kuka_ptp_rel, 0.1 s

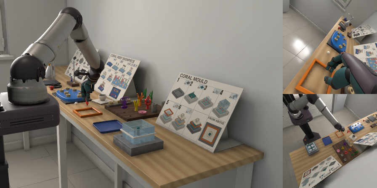R joints -41 60 -1 73 -122 -34 85, 474 481 90, 0 2 -100, 1 100 2, 16, tips 15 31 124, 24 62 125, 6 63 126, -10 40 66, -21 39 60. Torso joints 793. Base. Camera -187 -1133 573, 52 82 -25, 85 -53 3

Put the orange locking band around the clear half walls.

GRIP(16.5)
